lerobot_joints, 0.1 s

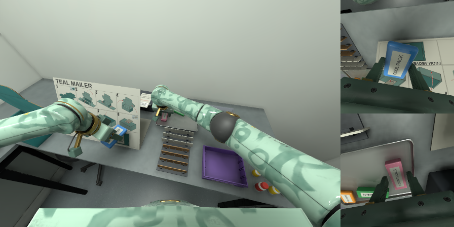R joints 65 -9 -72 46 67 -91 91, 572 31 25, 28 -5 -96, 17 99 0, 44. L joints 60 68 -71 137 87 -90 65, 371 235 135, 28 -15 -95, 50 87 1, 56. Torso joints 393. Base. Head 0 50. Camera 125 0 565, 64 0 -77, 0 -100 0
{"right_j1.pos": 65.1, "right_j2.pos": -8.6, "right_j3.pos": -72.2, "right_j4.pos": 45.8, "right_j5.pos": 66.6, "right_j6.pos": -91.4, "right_j7.pos": 90.9, "right_grip.pos": 40, "left_j1.pos": 60.3, "left_j2.pos": 67.9, "left_j3.pos": -70.8, "left_j4.pos": 136.8, "left_j5.pos": 86.8, "left_j6.pos": -90.0, "left_j7.pos": 64.9, "left_grip.pos": 51, "t1.pos": 392.7, "forward.pos": 0.0, "left.pos": 0.0, "turn_left.pos": 0.0, "pan.pos": 0.0, "tilt.pos": 49.9}

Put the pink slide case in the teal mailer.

{"right_j1.pos": 64.6, "right_j2.pos": -8.9, "right_j3.pos": -72.6, "right_j4.pos": 44.6, "right_j5.pos": 65.7, "right_j6.pos": -89.7, "right_j7.pos": 90.1, "right_grip.pos": 40, "left_j1.pos": 60.3, "left_j2.pos": 67.9, "left_j3.pos": -70.7, "left_j4.pos": 136.8, "left_j5.pos": 86.8, "left_j6.pos": -89.9, "left_j7.pos": 64.9, "left_grip.pos": 47, "t1.pos": 392.7, "forward.pos": 0.0, "left.pos": -0.1, "turn_left.pos": 0.0, "pan.pos": 0.0, "tilt.pos": 49.9}
